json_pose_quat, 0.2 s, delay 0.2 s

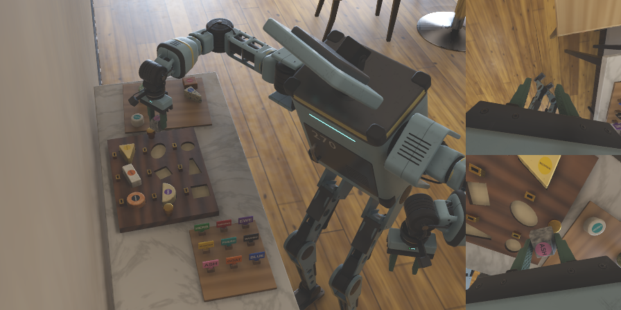R 358 -575 101, 0 -1 -100, 13 -99 1, 43. L 328 391 182, 0 0 -100, 59 -81 0, 48. Base. Camera 1306 750 1441, -52 -52 -68, -72 70 1
{"right": {"position": [0.358, -0.575, 0.101], "rotation": [0.004, 0.998, 0.064, -0.002], "gripper": 0.043}, "left": {"position": [0.328, 0.391, 0.182], "rotation": [0.002, -0.950, -0.312, 0.000], "gripper": 0.048}, "base": [0.000, 0.000, 0.000]}

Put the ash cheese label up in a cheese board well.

{"right": {"position": [0.425, -0.478, 0.102], "rotation": [0.004, 0.999, -0.046, 0.002], "gripper": 0.034}, "left": {"position": [0.328, 0.392, 0.182], "rotation": [0.001, -0.950, -0.312, 0.000]}}
